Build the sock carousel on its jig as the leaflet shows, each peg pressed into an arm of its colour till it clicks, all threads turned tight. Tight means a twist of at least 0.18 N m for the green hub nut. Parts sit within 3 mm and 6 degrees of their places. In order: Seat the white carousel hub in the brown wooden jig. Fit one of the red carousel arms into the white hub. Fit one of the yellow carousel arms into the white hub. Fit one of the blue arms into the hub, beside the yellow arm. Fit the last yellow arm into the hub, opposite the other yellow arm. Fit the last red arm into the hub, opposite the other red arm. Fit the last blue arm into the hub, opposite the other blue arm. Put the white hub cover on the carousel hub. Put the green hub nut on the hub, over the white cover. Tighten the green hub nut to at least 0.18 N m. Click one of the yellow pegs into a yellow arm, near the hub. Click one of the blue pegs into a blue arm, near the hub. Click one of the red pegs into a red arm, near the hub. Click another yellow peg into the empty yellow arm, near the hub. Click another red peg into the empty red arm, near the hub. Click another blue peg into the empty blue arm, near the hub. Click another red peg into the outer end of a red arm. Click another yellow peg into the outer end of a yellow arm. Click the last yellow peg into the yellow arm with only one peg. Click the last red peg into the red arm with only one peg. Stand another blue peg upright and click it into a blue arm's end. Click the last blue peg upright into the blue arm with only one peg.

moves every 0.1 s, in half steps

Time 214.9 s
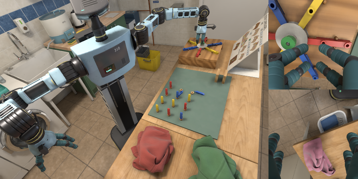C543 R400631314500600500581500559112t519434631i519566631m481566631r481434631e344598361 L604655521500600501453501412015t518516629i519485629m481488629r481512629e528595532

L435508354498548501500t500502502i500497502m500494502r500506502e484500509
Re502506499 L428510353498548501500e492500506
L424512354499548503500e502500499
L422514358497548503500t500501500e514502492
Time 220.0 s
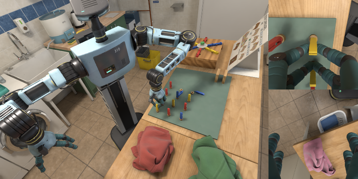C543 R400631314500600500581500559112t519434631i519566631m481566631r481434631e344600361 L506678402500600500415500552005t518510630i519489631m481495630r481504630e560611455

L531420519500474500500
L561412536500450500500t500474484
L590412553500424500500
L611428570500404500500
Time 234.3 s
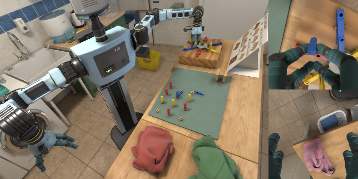C543 R400631314500600500581500559112t519434631i519566631m481566631r481434631e344599361 L594652518499600499515501599005t519509629i519488630m481496630r481505630e520596536

L544506610502458499500
L529520573504472498500
L515524542504484498500e507510497
L507518519
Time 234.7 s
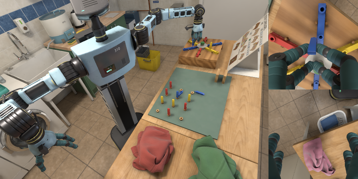C543 R400631314500600500581500559112t519434631i519566631m481566631r481434631e344599361 L599655531499600499498501600005t519509629i519488630m481496630r481505630e523596535

hold
hold
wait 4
L497498499
Li501541467
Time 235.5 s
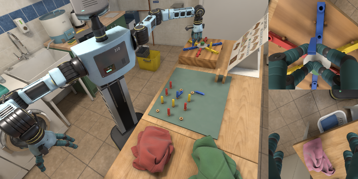C543 R400631314500600500581500559112t519434631i519566631m481566631r481434631e344599361 L599656531500600500498500600005t519509629i519488630m481496630r481505630e523597534

hold
hold
L497502508497502499500
L497506517493502499500
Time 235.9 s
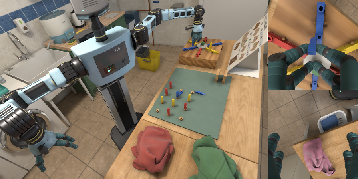C543 R400631314500600500581500559112t519434631i519566631m481566631r481434631e344599361 L599656531500600500498500600005t519510629i519489630m481496630r481505630e523597535

L497506521490502498500
L497506521491502500500
L499506516493502499500
L498506510496502500500
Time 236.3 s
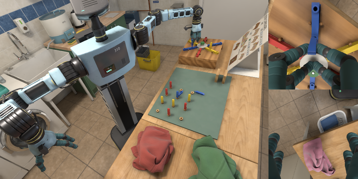C543 R400631314500600500581500559112t519434631i519566631m481566631r481434631e344599361 L599657535500600494499506600005t519510629i519489630m481496630r481505630e522598535

L500506504t499477487i501541467
L498506501
L500508500i501541466
L497512499
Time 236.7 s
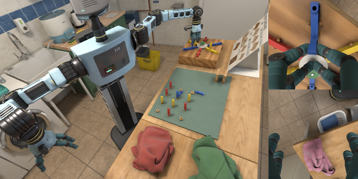C543 R400631314500600500581500559112t519434631i519566631m481566631r481434631e344599361 L599658535500600494500506600005t518510629i519489630m481496630r481505630e523599535

L498516501
L498520501
L500522500
L501526502i501540467
